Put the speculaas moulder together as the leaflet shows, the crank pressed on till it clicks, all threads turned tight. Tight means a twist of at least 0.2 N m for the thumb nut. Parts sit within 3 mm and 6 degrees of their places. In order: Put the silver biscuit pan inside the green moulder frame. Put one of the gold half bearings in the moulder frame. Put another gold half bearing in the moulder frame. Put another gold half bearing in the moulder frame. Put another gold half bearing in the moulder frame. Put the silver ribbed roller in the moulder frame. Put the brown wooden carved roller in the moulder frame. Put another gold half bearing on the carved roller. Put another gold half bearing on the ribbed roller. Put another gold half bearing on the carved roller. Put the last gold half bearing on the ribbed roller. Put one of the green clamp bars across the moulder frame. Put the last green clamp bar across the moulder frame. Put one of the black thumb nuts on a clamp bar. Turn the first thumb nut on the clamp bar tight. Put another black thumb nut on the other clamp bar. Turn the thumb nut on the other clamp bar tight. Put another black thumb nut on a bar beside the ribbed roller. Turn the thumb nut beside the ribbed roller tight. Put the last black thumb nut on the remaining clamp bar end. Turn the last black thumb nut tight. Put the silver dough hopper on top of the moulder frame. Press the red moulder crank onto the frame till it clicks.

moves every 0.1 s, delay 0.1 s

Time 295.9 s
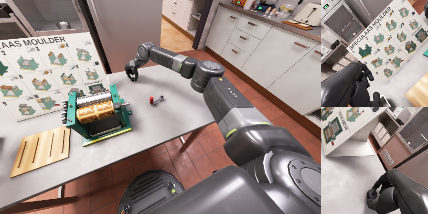C554 R461611388500600499410500544012t515528625i515567626m506543574r490540566l478539560e545558330 L358562288500600500523500403018t517476606i517431607m506456574r490460566l479460559e371535189

Rt501514496i502486496m500500497r500500497
Rt501515496i502485496m500500497r500500497l501500497
Rm500500497r500500497
Rm500500497r500500497l500500498
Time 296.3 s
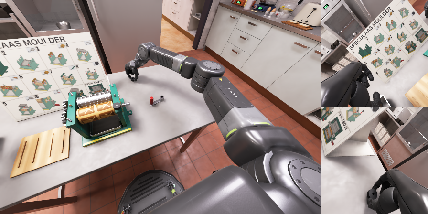C554 R461611388500600499410500544010t515530624i515565625m506544571r490540563l479539557e545558330 L358562288500600500523500403018t517476606i517431607m506456574r490460566l479460559e371535189

Rm500500497r500500497l500500498
hold
R502497499m500500497r500501497l500501498
R502487499500499500500
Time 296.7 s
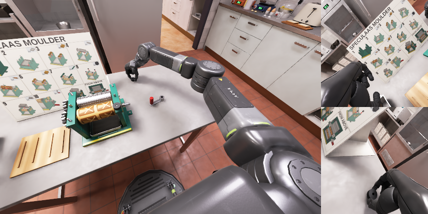C554 R461611387500600499410500544010t515529624i515565625m507544567r490540559l479539554e545558330 L358562288500600500523500403018t517476606i517431607m506456574r490460566l479460559e371535189

R501473500500498500500t502515496m500500497l500501498
R501459500500498500500
R501450499500497500500m500501498r500501499l500501499e497474501
R500444496500497500500
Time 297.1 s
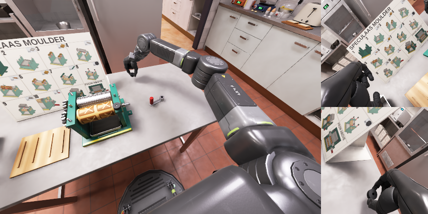C554 R461599387500600499409500542010t515529624i515565625m507544564r490541557l478541552e545555331 L358562288500600500523500403018t517476606i517431607m506456574r490460566l479460559e371535189

R499444492500496500500
R495447482500494500500r499501499
R492453472500492500500
R488465460500490500500
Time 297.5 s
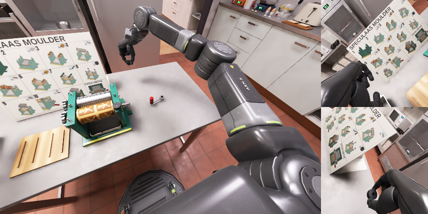C554 R460578383500600500407500536011t515529624i515565625m507545563r490542556l478541551e545544331 L358562288500600500523500403018t517476606i517431607m506456574r490460566l479460559e371535189

R486477452500488500500e505488499
R484488447500487500500e503492500
R483493446500488500500e503495499
R483498446499489500500
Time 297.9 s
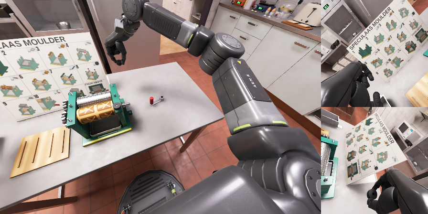C554 R453570364500600500402500520011t515529624i515565625m507545563r490542556l478541551e547538330 L358562288500600500523500403018t517476606i517431607m506456574r490460566l479460559e371535189

R483497445499488500500
R483497445499488500500
R483497445499488500500
R483497445499489500500e487495498
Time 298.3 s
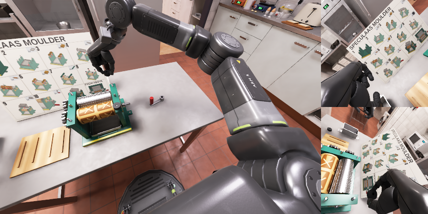C554 R446569342500600500400500504011t515529624i515565625m507545563r490542556l478541551e546538330 L358562288500600500523500403018t517476606i517431607m506456574r490460566l479460559e371535189

R483496446500489500500
R483496446500488501500
R483497445500488501500
R483497445499488500500
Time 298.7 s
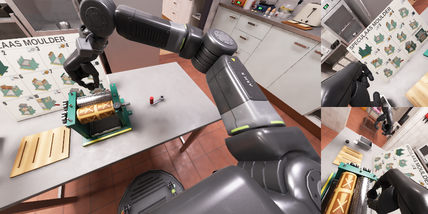C554 R439568320500600500401500488011t515529624i515565625m507545563r490542556l478541551e540536329 L358562288500600500523500403018t517476606i517431607m506456574r490460566l479460559e371535189

R483496445499489500500e473493493
R484497448500489500500
R486500454500490500500
R491505469500494500500
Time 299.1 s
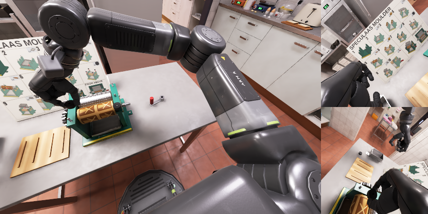C554 R432567298501600500404501472011t515529624i515565625m507545563r490542556l478541551e530534327 L358562288500600500523500403018t517476606i517431607m506456574r490460566l479460559e371535190

R496510484500497501500
R500509494
hold
R502499500499500500500
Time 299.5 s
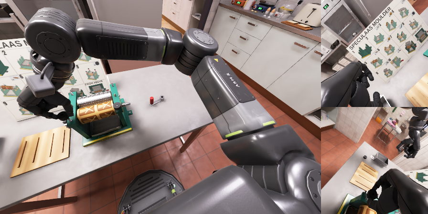C554 R430571292500600500405500468011t515529624i515565625m507545563r490542556l478541551e525536326 L359562288500600500523500403018t517476606i517431607m506456574r490460566l479460559e371535190

hold
hold
R502500500
R503501501
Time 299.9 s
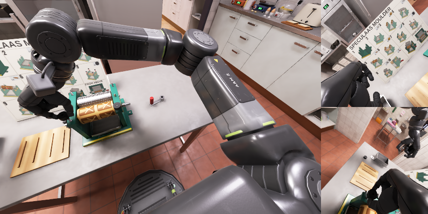C554 R430571292500600499405500468011t515529624i515565625m507545563r490542556l478541551e526536326 L359562288500600500523500403018t517476606i517431607m506456574r490460566l479460559e371535190

hold
hold
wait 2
R501500499
R501501500
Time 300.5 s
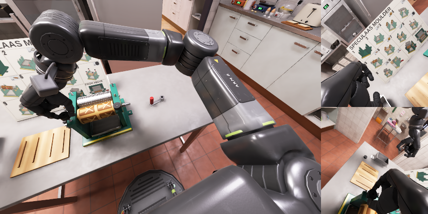C554 R431571293500600499405500468011t515529624i515565625m507545563r490542556l478541551e526536326 L359562288500600500523500403018t517476606i517431607m506456574r490460566l479460559e371535190

R502502499
R502502499
R502503499
R501504500
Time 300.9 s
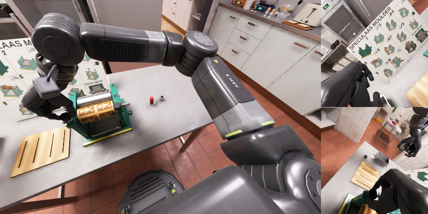C554 R431573292500600499405500468011t515529624i515565625m507545563r490542556l478541551e526537326 L358562288500600500523500403018t517476606i517431607m506456574r490460566l479460559e371535190

R501504500
R501504500
R502504499
R502504499
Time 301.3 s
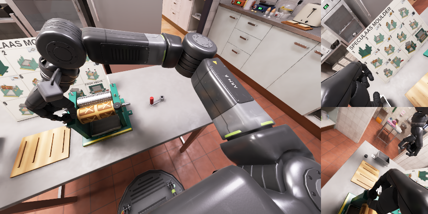C554 R430575293500600499405500468011t515529624i515565625m507545563r490542556l478541551e526538326 L359562288500600500523500403018t517476606i517431607m506456574r490460566l479460559e371535190

hold
R501499499
hold
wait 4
R501499499501518499500
